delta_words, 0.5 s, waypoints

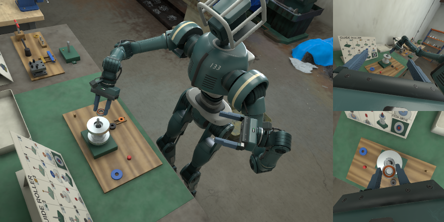R -154 877 797, -16 90 -41, -93 0 36, 39. L 294 672 593, -96 7 26, 25 -6 97, 110. Base. Camera 1095, 11 72 69, 99 -15 0

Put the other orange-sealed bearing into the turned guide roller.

R left 7 down 5 near 20 close 10 L right 0
